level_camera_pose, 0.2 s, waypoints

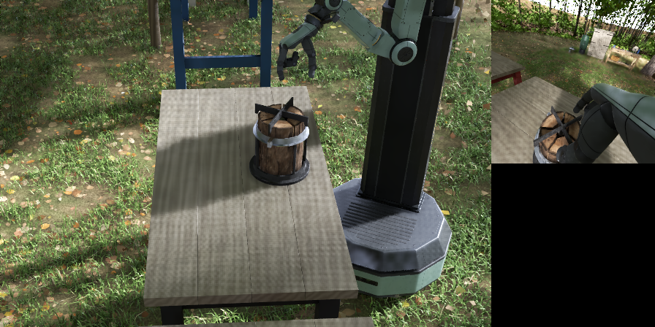R 165 1065 1950, 6 93 -37, -98 -2 -21, 53, tips 19 7 148, 20 106 150, 8 52 89, -13 48 79. Base. Camera 1412, 0 59 81, 100 0 0
R541766738506593463402498479053t500500500i500500500m500500500r500500500 B500500500

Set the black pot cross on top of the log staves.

R544762739507593463402499479053i500499500
